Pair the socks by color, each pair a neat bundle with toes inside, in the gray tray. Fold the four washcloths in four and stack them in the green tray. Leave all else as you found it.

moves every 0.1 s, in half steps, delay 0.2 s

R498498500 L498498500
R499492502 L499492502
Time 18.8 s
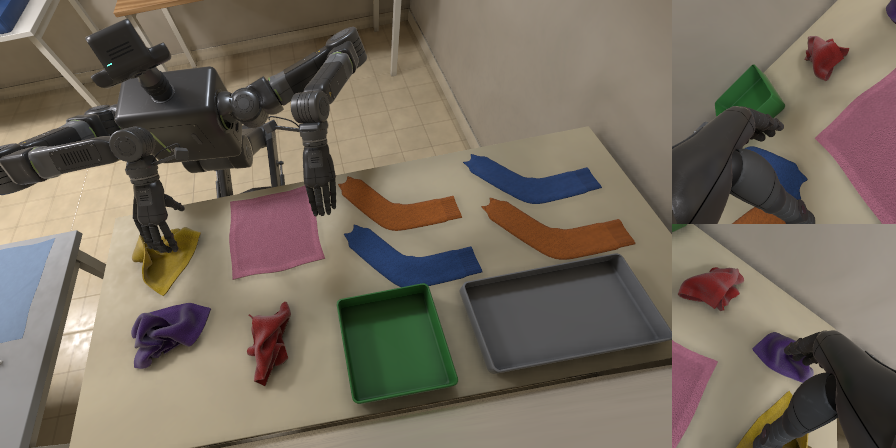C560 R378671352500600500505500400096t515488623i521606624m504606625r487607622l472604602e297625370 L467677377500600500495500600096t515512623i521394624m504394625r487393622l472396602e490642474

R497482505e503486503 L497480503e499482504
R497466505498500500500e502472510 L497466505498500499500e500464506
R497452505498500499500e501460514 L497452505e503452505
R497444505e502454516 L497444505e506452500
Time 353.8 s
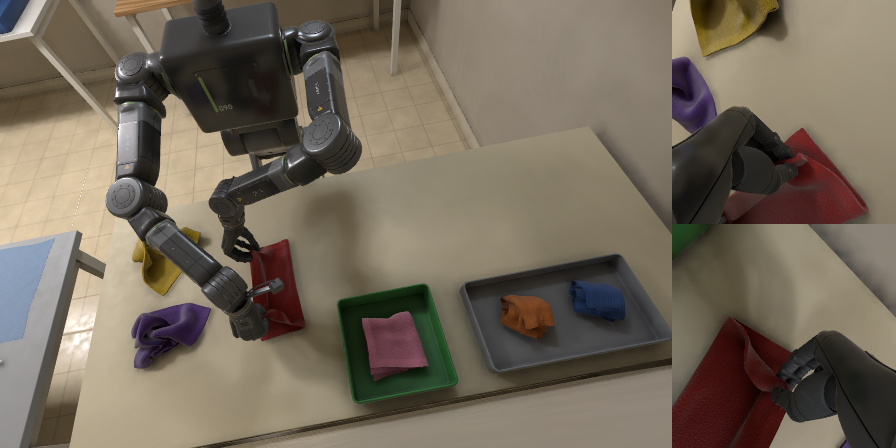C560 R428711305492589545515546412001t515540623i519557625m504555625r488550622l473552609e368645356 L416711354548587485587455520000t516460625i521449626m502452625r487453622l472451609e483623369

R494514500504498501500 L493514498
R496512501 L496512499501500496500e490522500
R498506500502498501500
hold
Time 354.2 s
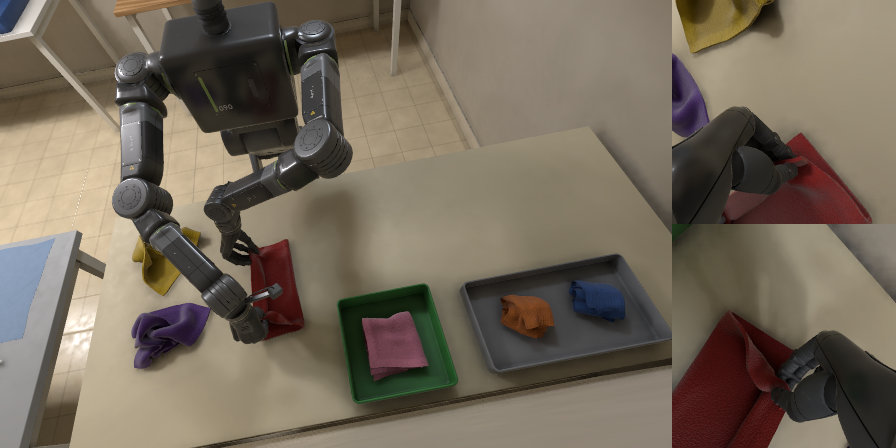C560 R426715305491587548517549415001t516540624i520557625m504555625r488550622l473552609e370646357 L413715353552584487585451520000t516460625i521449626m502452625r487453622l472451609e478626369

hold
L500498502
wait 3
R501498504
hold
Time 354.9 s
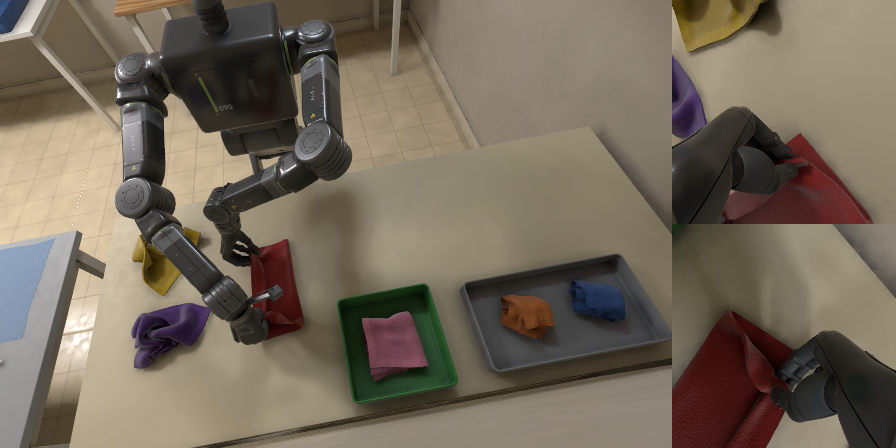C560 R426716305490587549518550415001t516540624i520557625m504555625r488550622l473552609e371646357 L413716353553584488584450520000t516460624i521449626m502452625r487453622l472451609e478628369

R501498504
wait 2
Rt503526488i500485494m500493496r500502500l499501500 Lt503471486i498518492m503506496r500498500l500498501
R500496502t501510495i501496497m500501498r499508501l498509501 Lt501488494i500504498m502497499r499492500l498492501
Rt500491500i501508500m500511500r500518500l499512500 Lt499508499i500488500m500486500r499483500l499483501
Rt499484501i501512500m500512500r500515500l500514500 L500496502500498500500t498516500i499483500m500483500r500482500l500482500
R500496502t499482502i501512501m500512501r501508499 L499496502t499518501i498484499m501484500
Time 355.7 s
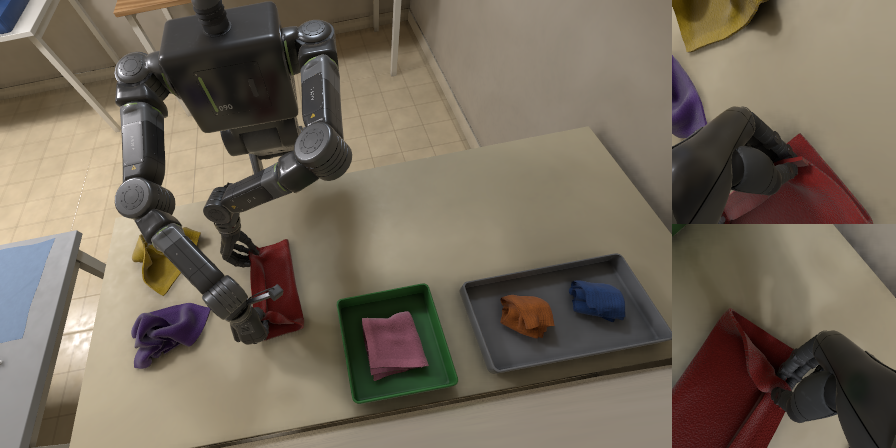C560 R426716305490587549518550415003t516540623i520558625m504557625r487555622l471558610e371647357 L413716353553584488584450520000t516460624i522447626m504449625r487448622l471446610e478628369

R502494501498500500500t500489501i501507500m500506500r500506500l501508499 L499496502500500502500t500511501i499491499m501491500r501493500l501493499
Rt500497500i500502500m500502500r500504500 L499496502500500502500t500503501i500498500
R500496500i500499500 L500496502
R500496500498502499500t500501500l500501500 L500496500t500499500
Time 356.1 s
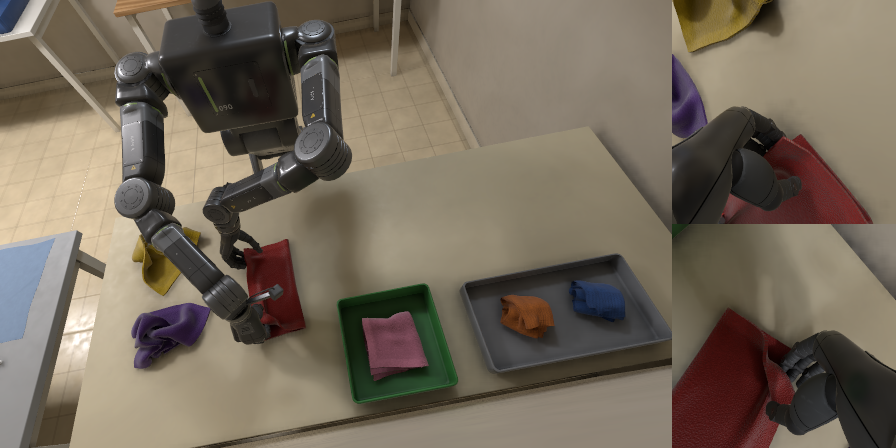C560 R426715305490587548518549415033t515523624i521571625m504570625r488569621l472571609e371646357 L413715353552584488584450520031t515476624i520430625m504431625r487432622l472429609e478628369

R500494500 L500496500500500502500t500500499i500499500m500499500r500499500l500499500
R500494500 L498494500501498504500
R500494500498500499500 L496494501501498504500t500501500
R503492495494500500500 L492494502501496506500
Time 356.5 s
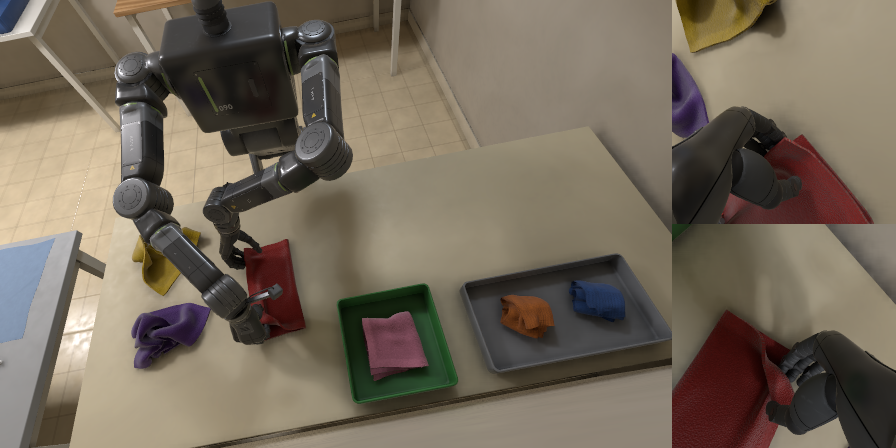C560 R426715304491587548517548414031t515523624i521570625m504570625r488570622l472572609e370646357 L413715353552585488585451521030t515476625i521431626m504430625r488430622l472428609e478628369

R503490489489500499500 L488494501502496510500
R504488483487500497500 L484490500501494512500
R503488481485500498500t500497500i500503500m500503500r500503500l500503500 L481488499501494512500t500502500i500498500m500498500r500497500l500498500
R502486483485500498500 L482486500501494512500t500503500i500497500m500497500l500497500
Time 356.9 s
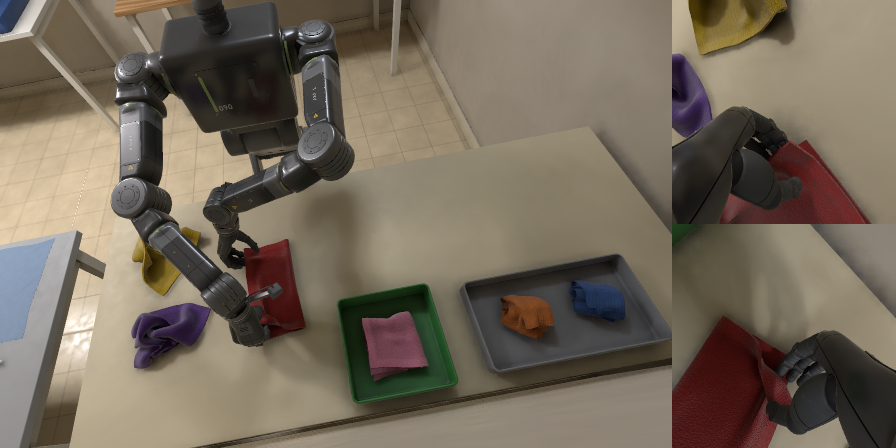C560 R427714302492590543518544412031t515523624i521570625m504570625r488570622l472572609e370646357 L411714353547588491587455522032t515477624i521430626m504430625r488430622l472428609e479628369

R502484485487500497500 L485486499501492514500
R501478487485500498500i500501500e483486496 L490478500500488516500
R500470490483500496500e474482494 L492472502500484518500
R496462491481500497500 L492462502501482520500
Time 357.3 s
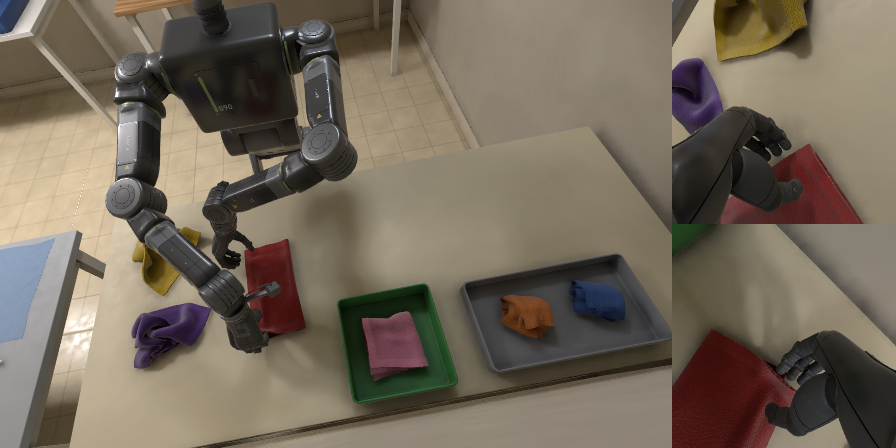C560 R427712298494594534518535408037t515521624i521573625m504573625r488573622l472575609e367645356 L407712352540592494589463527037t515479624i521427626m504427625r488427622l472425609e481629369

R494458493483500496500 L494456501502480518500
R494456493483500496500 L497454503502482518500
R494456493484500496500 L497454503502484516500
R495464495487500497500 L497462503501486514500
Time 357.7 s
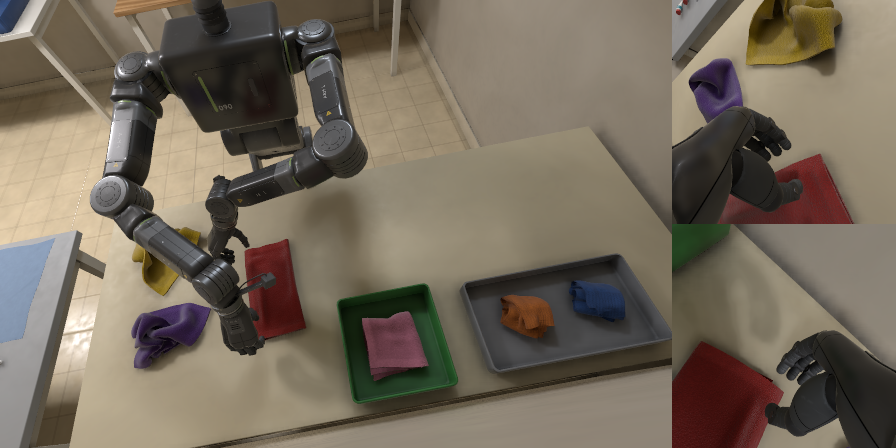C560 R426705295496597522519523405037t515521624i521573625m504573625r488573622l472575609e361642355 L405705353528596499589474538038t515479624i521427626m504427625r488427622l472425609e487628370

R495470497491500498500 L499470502500490510500
R498482500494500500500 L500484502500494506500
R500492500498500500500
hold
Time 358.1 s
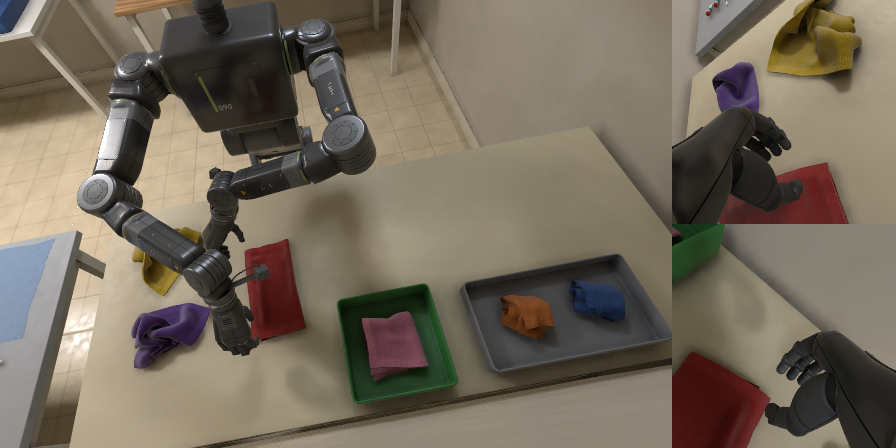C560 R425698294498599514520514403037t515521624i521573625m504573625r488573622l472575609e356639355 L404698353519598502587482545038t515479624i521427626m504427625r488427622l472425609e492626371

R500498502
hold
hold
R499498504498494500500t500501500r500499500l500499500 L503498503500494500500t500502500i500498500m500498500r500498500l500498500
R499500504498486499500i500499500m500499500 L507496502500488502500t500503500i500497500m500497500r500496500l500497500
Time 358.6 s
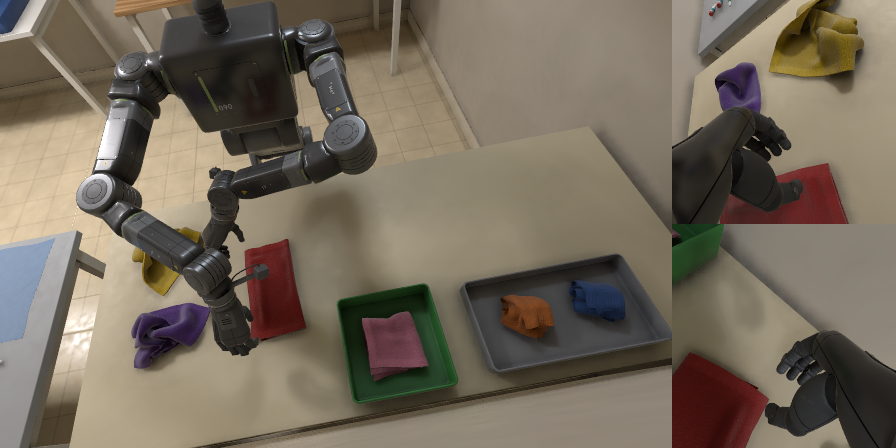C560 R425698294497599514520514403037t515521624i521573625m504573625r488573622l472575609e356639355 L404698353519598502587483546038t515479624i521427626m504427625r488427622l472425609e492626371

R499502504498478499500 L511496503499484502500e509498502
R499502504498474499500 L514496505499482504500e513496503
R498500507498472499500 L516496504499478504500
R498500509497470497500 L517496504499474504500
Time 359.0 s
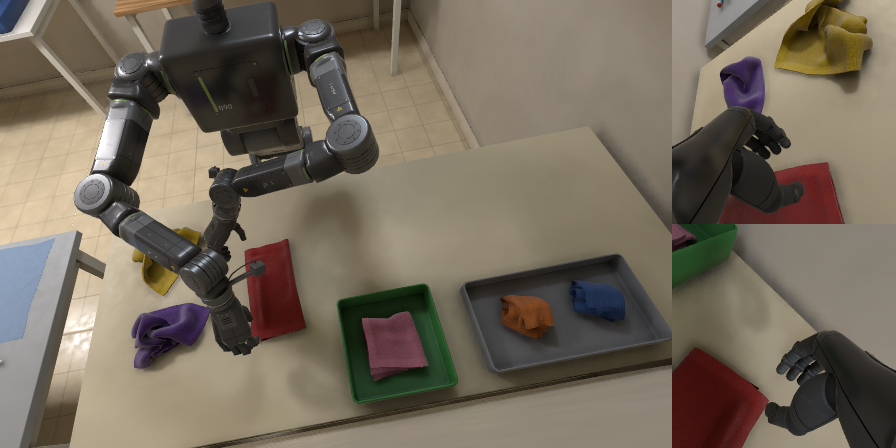C560 R425698294497599512530512405035t515522624i521572625m504572625r488573622l472574609e354639355 L405698353517598503583484553043t514482624i521424626m504424625r488423622l472422609e493627371

R498502507495466497500e478500503 L517496504497474505500
R496504507495464497500 L519496503497472505500
R498502507497462497500 L519496503499472504500
R498504509497462497500 L519496503500470506500
